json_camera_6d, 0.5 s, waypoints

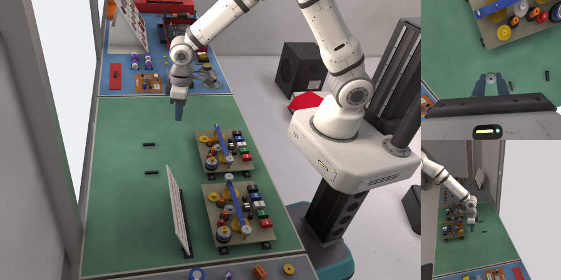R -103 -85 1101, -10 77 63, -6 63 -78, 23. Base. Camera 730, 10 -77 -63
{"arm": {"position": [-0.103, -0.085, 1.101], "rotation": [0.993, 0.112, 0.020, -0.055, 0.629, -0.776], "gripper": 0.023}, "base": [0.000, 0.000, 0.000]}

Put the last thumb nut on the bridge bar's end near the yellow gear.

{"arm": {"position": [0.008, -0.078, 1.112], "rotation": [0.994, 0.108, 0.016, -0.056, 0.629, -0.775], "gripper": 0.000}, "base": [0.000, 0.000, 0.000]}
